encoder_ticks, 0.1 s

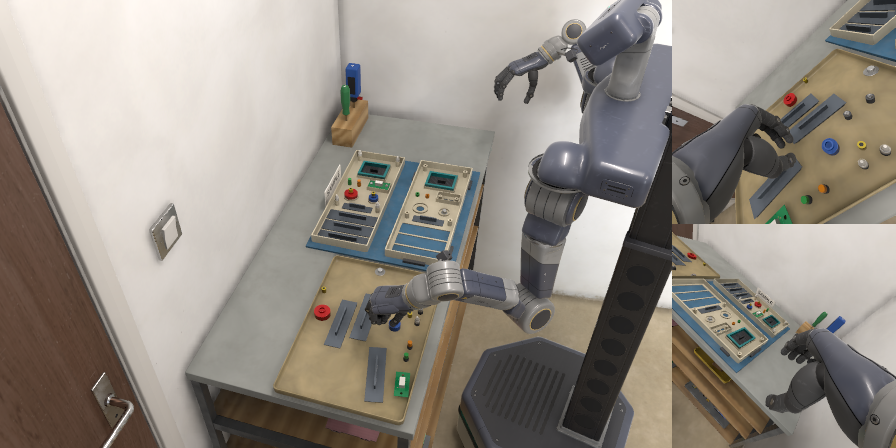R joints 89 47 -36 105 89 -107 -31, 353 -386 231, 11 22 -97, 84 50 21, 66, tips 14 6 125, 21 87 126, 4 87 125, -12 88 122, -28 89 109. L joints 81 12 -24 116 36 -95 -37, 348 436 89, 8 0 -100, -99 -10 -8, 14, tips 15 -33 124, 24 -61 125, 6 -61 126, -10 -40 66, -22 -39 60. Torso joints 589. Base. Camera -84 1281 1228, 41 -63 -66, -86 -51 -5
3059,2583,1636,3242,3057,825,1699,66,14,6,125,21,87,126,4,87,125,-12,88,122,-28,89,109,2966,2182,1779,3365,2458,968,1631,14,15,-33,124,24,-61,125,6,-61,126,-10,-40,66,-22,-39,60,589,0,0,2048

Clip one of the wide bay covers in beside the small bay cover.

3059,2583,1635,3242,3057,825,1699,66,15,6,125,21,87,126,4,87,125,-12,89,122,-27,90,109,2982,2202,1815,3316,2430,1019,1655,13,15,-33,124,24,-61,125,6,-61,126,-10,-40,66,-21,-39,60,589,0,0,2048
